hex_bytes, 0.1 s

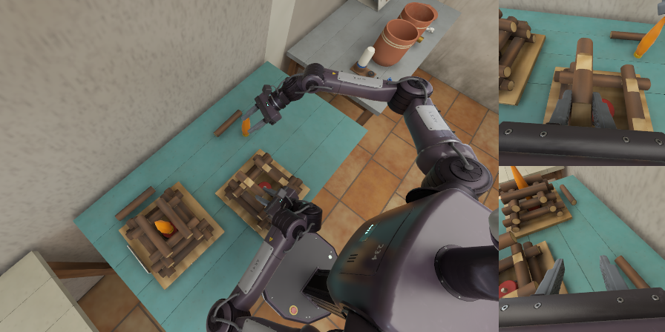R 34 751 492, -73 61 -32, -40 0 92, 52. L 88 794 228, -57 65 51, 66 0 75, 29. Base. Camera 964, 5 92 39, 100 -5 0

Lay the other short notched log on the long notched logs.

7FB8067FF80080080087378F810862800800800FFF800800800
